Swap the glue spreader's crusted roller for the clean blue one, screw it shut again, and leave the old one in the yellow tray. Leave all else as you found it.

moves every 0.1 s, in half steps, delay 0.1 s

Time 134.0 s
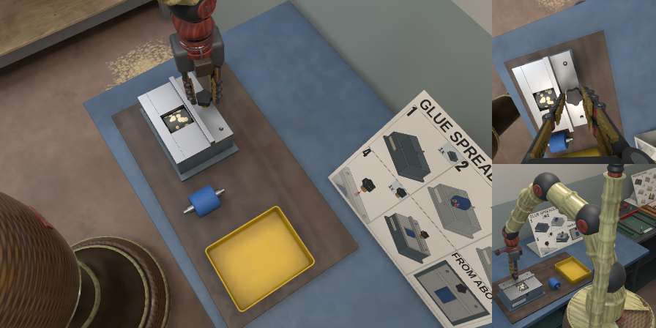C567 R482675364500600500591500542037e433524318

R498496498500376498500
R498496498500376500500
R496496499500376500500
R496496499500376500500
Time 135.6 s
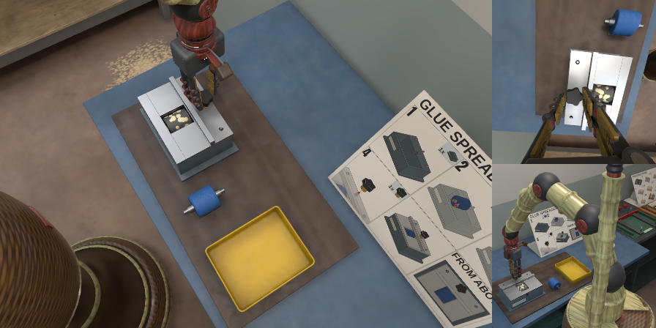C567 R482675365499600500432499426037e433524318

R497496494500376498500
R497496496500380498500
R497496496500396498500
R499496496500416498512
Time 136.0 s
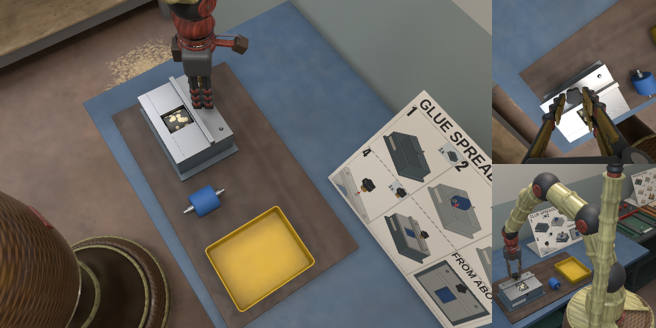C567 R482675365499600499502500400037e433524318

R499496496500442500500
R499496496500466500500
R499496496500484500500
hold
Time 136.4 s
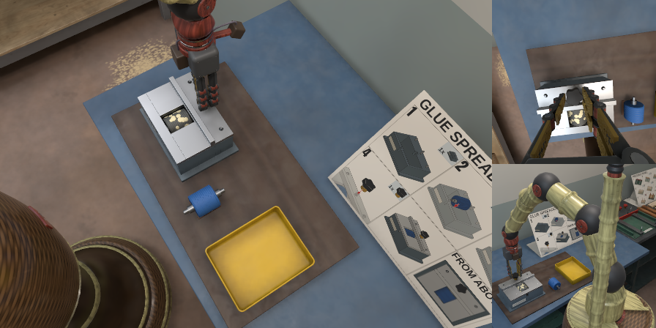C567 R482675364500600499547500412038e433524318

hold
hold
hold
hold
R498496498502550500500
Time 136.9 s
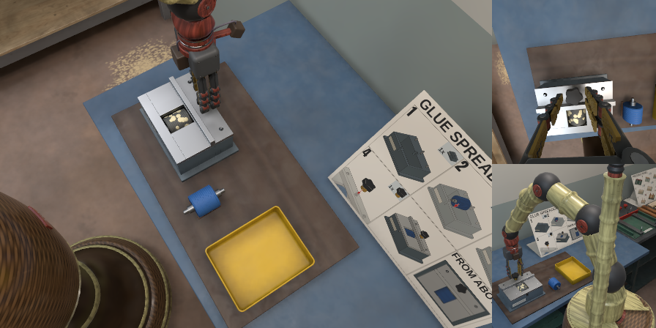C567 R482675364500600499548500412049e433524318

R498496498502598500500
R500498498500622500500
R502498498500624500500
R500498498500624500500
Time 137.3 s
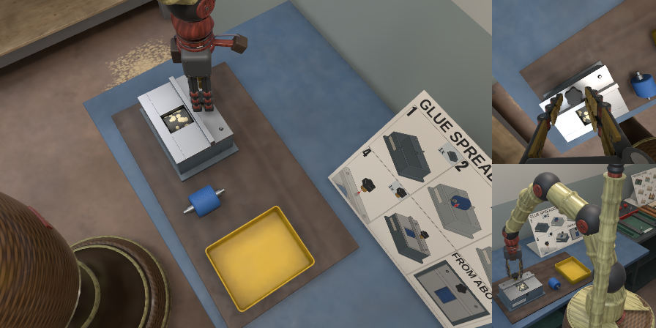C567 R482675364500600500506500400049e433524318

R500496498500624500500
R498496498500624500500
R500496498502624500500
R499496496502624500500
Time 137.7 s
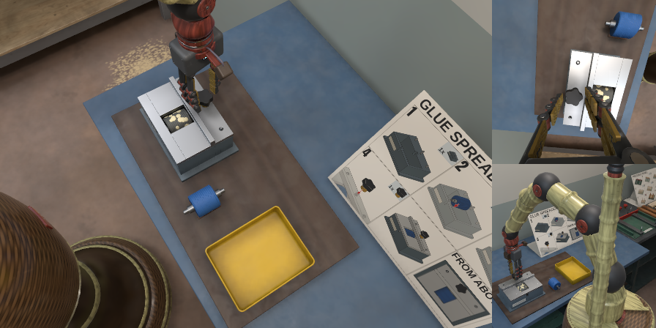C567 R482675364500600500419500441049e433524318

R499496496500624502500
R500496498500622502500
R500498498500622500500
R500498498500624500500
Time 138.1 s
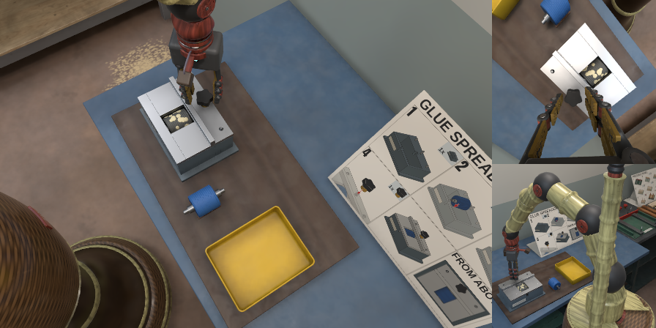C567 R482675364500600500403500525049e433524318

R498496498502624500500
R500496498502624500500
R500496498500624502500
R500498498500624502500
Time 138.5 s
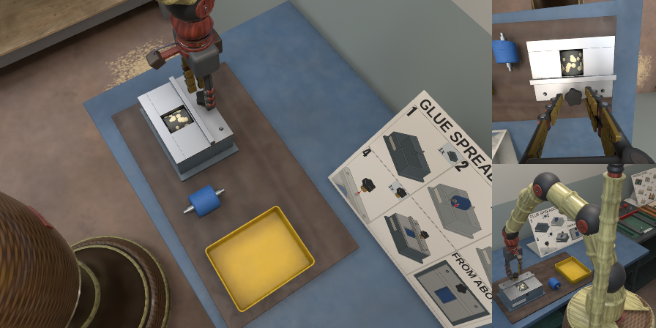C567 R482675364501600500458500591049e433524318

R500496498500624500500
R497496496500624500500
R499496496502624500500
R500498498502624500500
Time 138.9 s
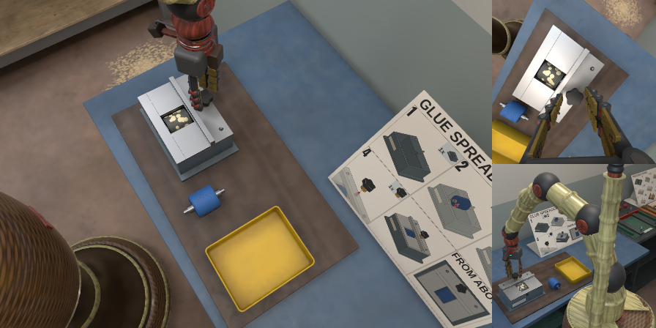C567 R482675364500600500544500590049e433524318

R500498498500622500500
R500496498500622502500
R500496498502620500500
R500496498502604500500
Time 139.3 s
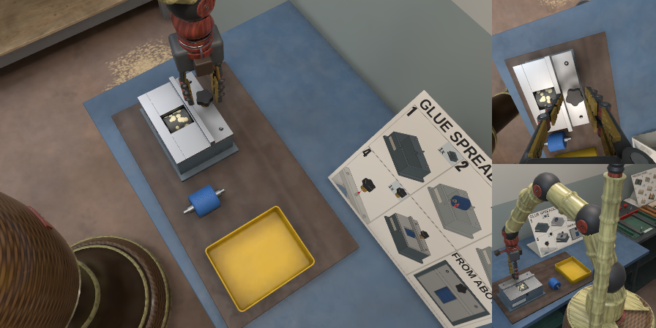C567 R482675364500600500597500524049e433524318

R498496498500582500476
R500496498500556500500
R500498498500534500500
R500498498500516500500
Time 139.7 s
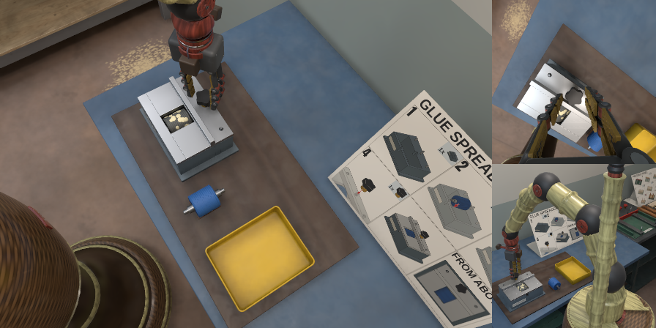C567 R482675364500600500593500464049e433524318

hold
hold
R497496496
hold
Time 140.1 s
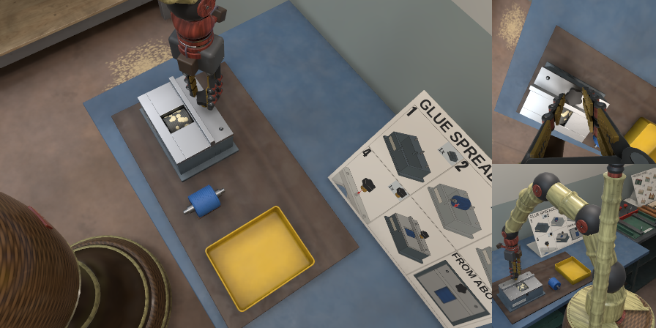C567 R482675364500600500590500457038e433524318

hold
R497496496500452500500
R497496496500402500500
R497496496500376500500
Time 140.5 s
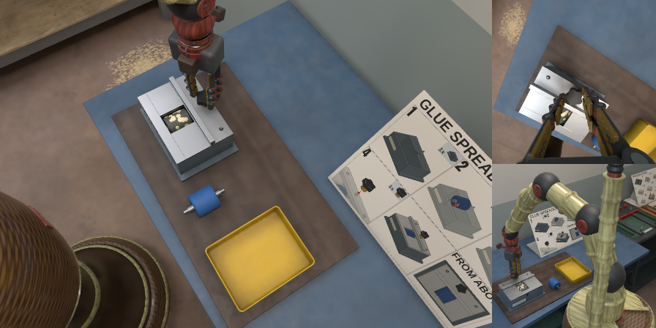C567 R482675364500600500595500467037e433524318

R497496496500376500500
R497496496500376500500
R498496498500374500500
R498494498500374498500
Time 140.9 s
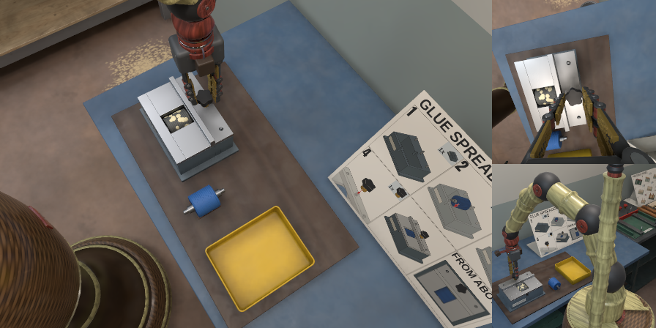C567 R482675364500600500586500551037e433524318

R498494498500374498500
R498494498500374500500
R498494498500374500500
R498494498500374500500
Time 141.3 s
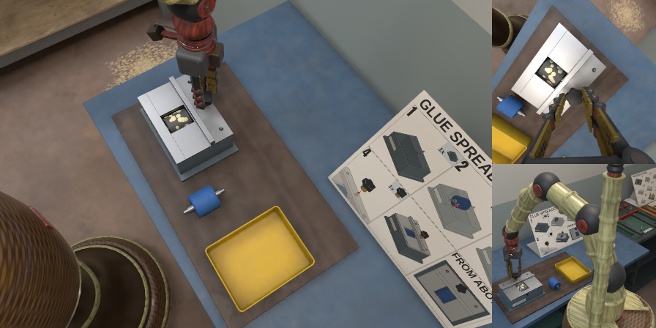C567 R482675364500600500514500599037e433524318

R498494498500374500500
R495494497500376498500
R495494497500376498500
R495492497500374500500
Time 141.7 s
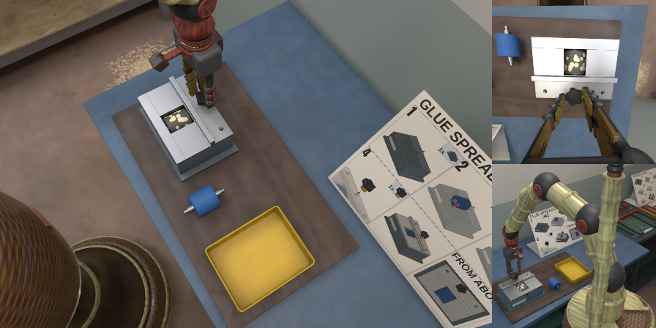C567 R482675364500600500432500574037e433524318

R495492497498374500500
R495492497498374498500
R495492497498374498500
R495492497500374498500
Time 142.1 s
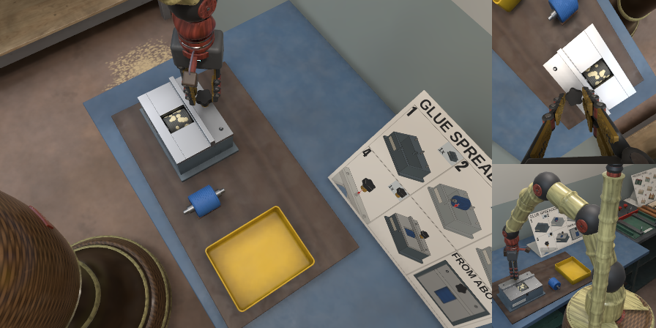C567 R482675364500600501400500494037e433524317

R495492497500374498500
R497492496500376498500
R497492496500376498500
R497492496500374498500
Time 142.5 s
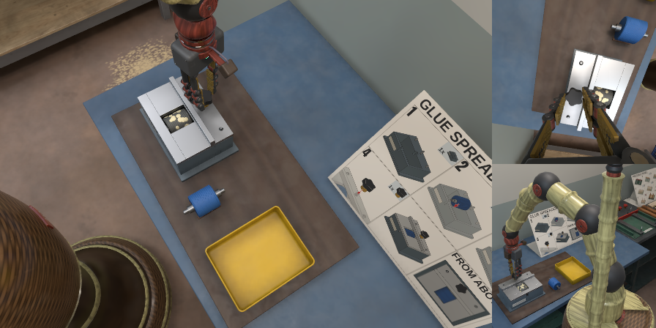C567 R482675365499600500441499419037e433524318

R497490496500376498500
R497490496502394498500
R497490496502416498500
R497494496500444500500
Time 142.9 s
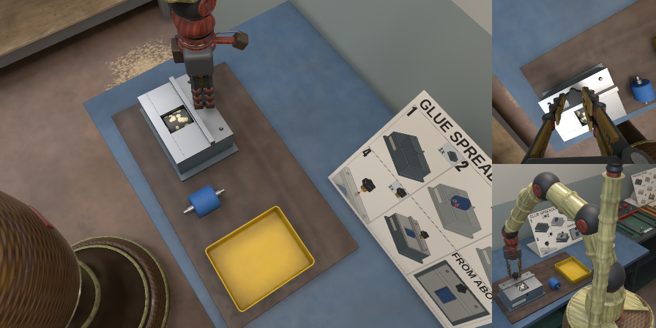C567 R482674364500600500521500402037e433523318

R500500498498466500500
R500500498498484502500
hold
hold
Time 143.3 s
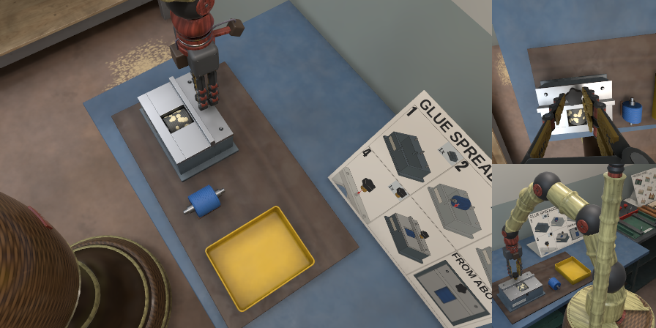C567 R482674364500600500548500412037e433523318

hold
R502474500500502500500
R509456504500506500500
R528458517500518500500
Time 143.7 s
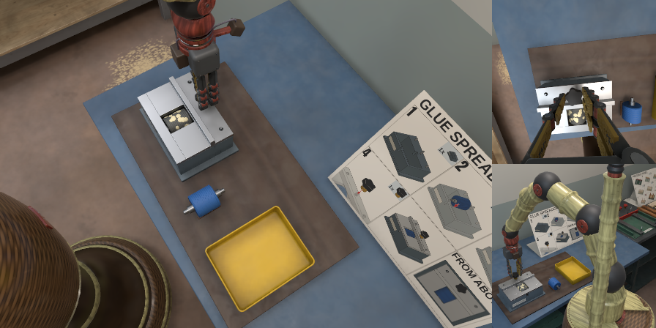C567 R482673364500600500548500412037e432523317

R544478526500530500500
R557494534500536500500
R558502536500536500500
R548514529502536500500
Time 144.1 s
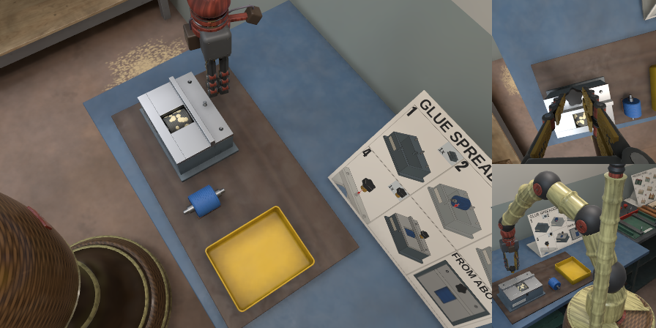C567 R490668369499600499531500405037e435524319

R537526522502536498500
R523550512502536498500
R513568506502536498500
R504584501502536498500
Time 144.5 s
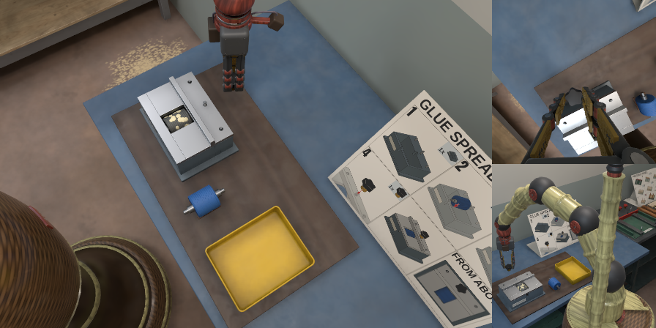C567 R499674375499600499506499400037e441533323

R500584500502534498500
R497570496502526500500
R497548496502520500500
R499526496500512500500
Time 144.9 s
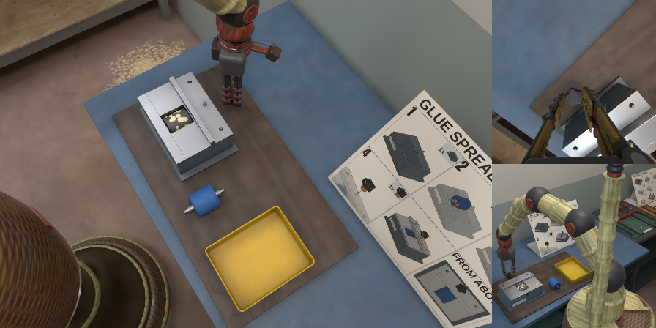C567 R499691375499600500483499402037e445544326

R498516498500508498500
R500508500
R500504498500504500500
R500500498500502500500
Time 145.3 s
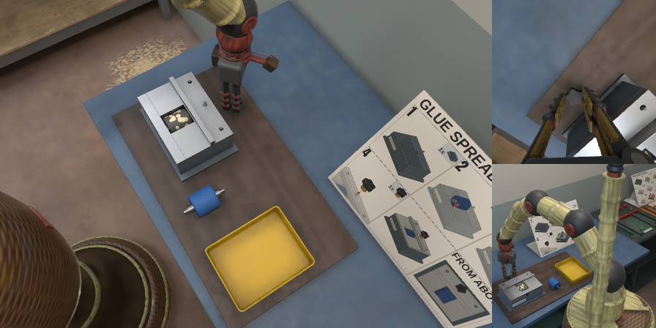C567 R499696375500600500476500403037e446548328

hold
hold
R497498496500500500519
hold
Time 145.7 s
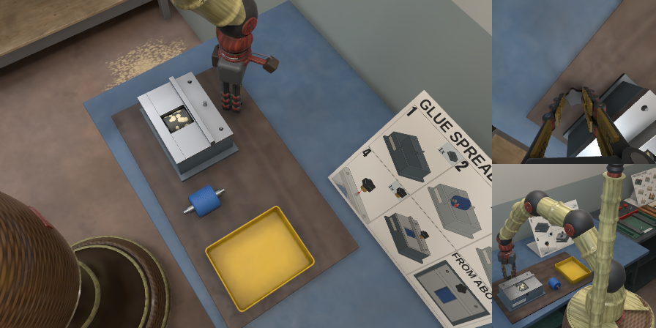C567 R500696375500600500475500403037e446548328

hold
hold
hold
hold
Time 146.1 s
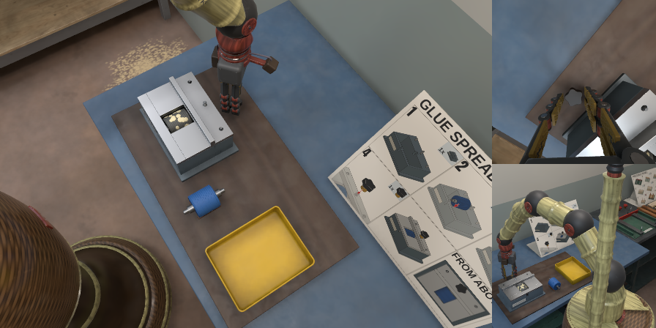C567 R499697375500600499475499403051e447548328

hold
hold
R500494500
R500478498500508500500
R500460498502516500500
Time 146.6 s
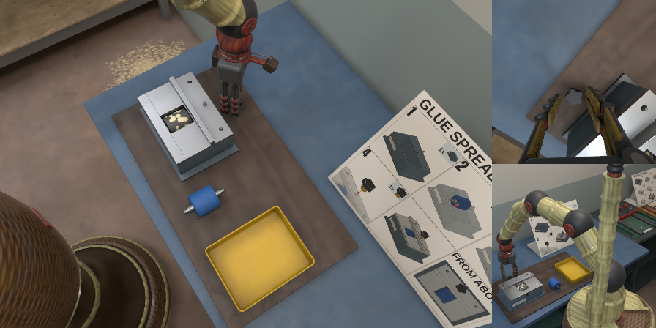C567 R499696375500600499475499403056e446548328

R500436498502526500500
R498424498500532500500
R498416498500536500500
R495418497500536502468
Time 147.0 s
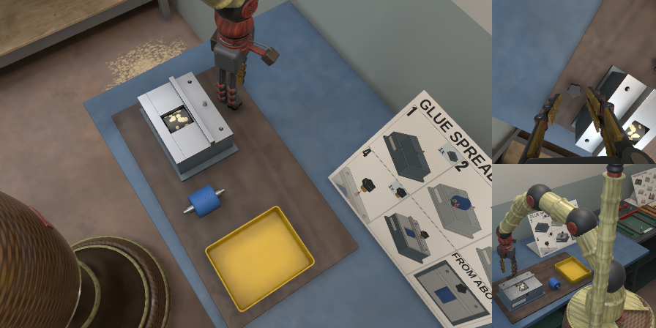C567 R499683375500600500456500410056e444540325

R483430487498536502500
R467444478498536502500
R442468462498536500500
R423482449500536500500
